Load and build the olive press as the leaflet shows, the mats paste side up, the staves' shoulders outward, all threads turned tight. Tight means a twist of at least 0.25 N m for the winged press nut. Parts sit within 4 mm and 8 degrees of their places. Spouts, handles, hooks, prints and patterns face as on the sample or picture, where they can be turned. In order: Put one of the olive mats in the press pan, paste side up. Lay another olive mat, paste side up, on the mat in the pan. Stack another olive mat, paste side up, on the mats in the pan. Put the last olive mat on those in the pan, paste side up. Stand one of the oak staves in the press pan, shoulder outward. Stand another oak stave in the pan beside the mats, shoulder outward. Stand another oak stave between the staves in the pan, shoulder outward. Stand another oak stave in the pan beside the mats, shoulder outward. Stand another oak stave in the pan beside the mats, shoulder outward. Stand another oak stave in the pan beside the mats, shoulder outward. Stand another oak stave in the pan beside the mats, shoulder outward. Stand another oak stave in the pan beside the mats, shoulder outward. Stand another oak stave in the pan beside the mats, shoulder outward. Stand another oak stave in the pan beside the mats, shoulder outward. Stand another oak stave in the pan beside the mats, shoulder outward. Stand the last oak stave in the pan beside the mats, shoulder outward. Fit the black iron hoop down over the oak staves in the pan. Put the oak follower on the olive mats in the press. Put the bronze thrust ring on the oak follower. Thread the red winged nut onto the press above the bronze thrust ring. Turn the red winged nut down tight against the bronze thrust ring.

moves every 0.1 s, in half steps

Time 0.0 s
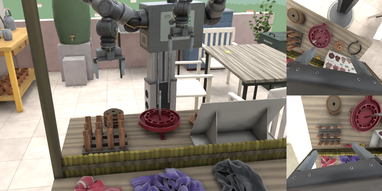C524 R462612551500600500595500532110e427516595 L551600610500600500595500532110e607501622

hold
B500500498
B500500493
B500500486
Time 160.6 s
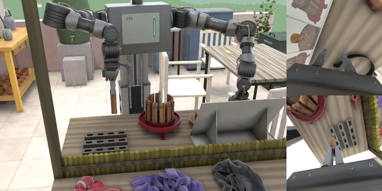C524 R466637563500600500494500400008e412542551 L634694589500600499466501594048e644580632

R596460562500510500500e614460496
R596460562500510500500e613460503
R596460562500510500500e614462512
R596460562502510499500e609464520
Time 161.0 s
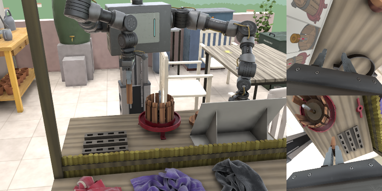C524 R485629575500600500487500401008e436534552 L634694589500600500466500594048e644580632

R595460560502510499500e604464527
R596460562500512500500
R595460560500512500500
R595460560500510500500
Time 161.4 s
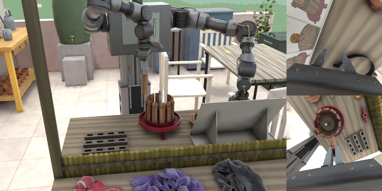C524 R505621587499600500479500402008e458527558 L634694589500600499466500594048e644580632

R593462559499510498500
R590476559501510497500
R582498554502512499500
R563542540500512500500
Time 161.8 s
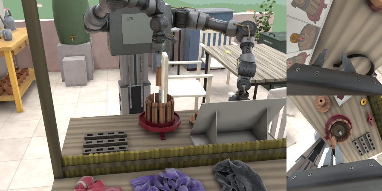C524 R523616599500600501472500404008e475524567 L634694589500600499466501594048e644580632

R542584524500512500500
R520612511499512498500
R506618503499512498500
R500616500499510498500
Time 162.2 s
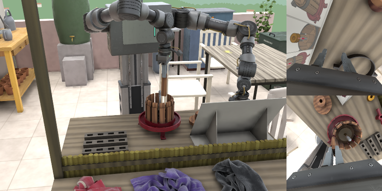C524 R530636603499600500464500407008e487540568 L634694589500600499466501594048e644580632

R498604501502508499500
R498582501
R498554501499502498500
R500526500
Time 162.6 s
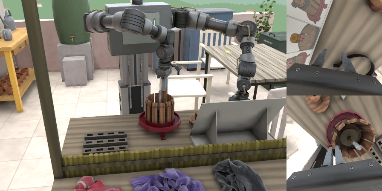C524 R530653603500600501461500408008e490554567 L634694589500600499466501594048e644580632

hold
hold
hold
R497506499
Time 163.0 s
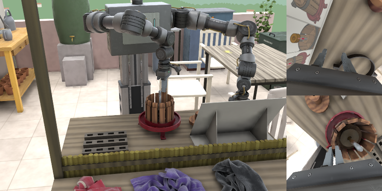C524 R530654603500600500461500408008e490555567 L634694589500600499466501594048e644580632

R498516501501500502500
R500524500e501530497
R500526500e501536497
R500528500e496546493
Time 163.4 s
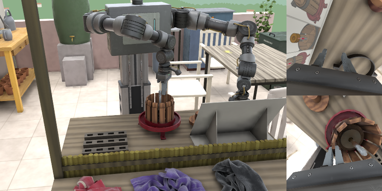C524 R530659603500600500461500408008e490560567 L634694589500600499466501594048e644580632

R498530501500500500516
R498520501
hold
R500500500
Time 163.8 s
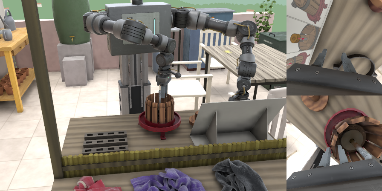C524 R529662603500600500461500408024e490565566 L634694589500600499466500594048e644580632

hold
hold
hold
hold
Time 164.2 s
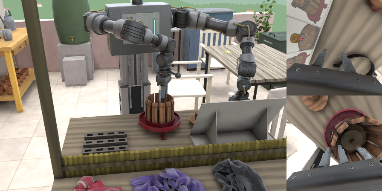C524 R529662603500600501461500408024e490565566 L634694589500600499466500594048e644580632

hold
L501498502
L506486506
L514472512
L540464532
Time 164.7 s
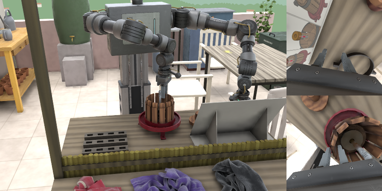C524 R529662603500600501461500408024e490565566 L635692590500600499466501594048e645579634

L564468553
R499500503 L569490559503500501500
L560516551
L536534530
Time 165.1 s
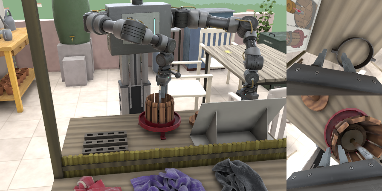C524 R529662603500600500461500408024e490565566 L648689600500600500466500594048e649576644

L513536511
L502522499
hold
hold
